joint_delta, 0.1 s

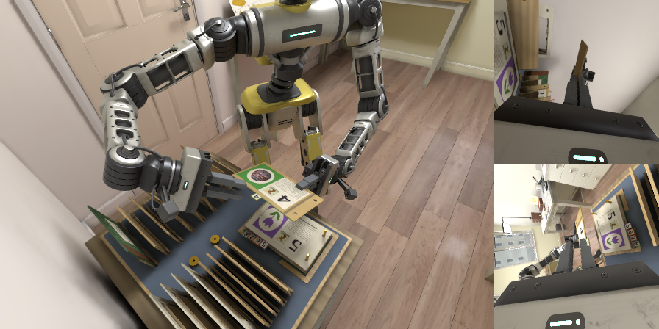R joints 66 69 -63 79 -39 77 -10, 480 -296 245, 13 87 -48, 28 -50 -82, 15. L joints 23 10 -58 81 5 27 -69, 446 -138 146, 44 -83 36, -16 32 93, 1. Torso joints 386. Base. Camera 804 -340 642, -69 14 -71, 28 96 -7

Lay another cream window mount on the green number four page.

R536500483475448498458500 L513519489502499424514499 T501
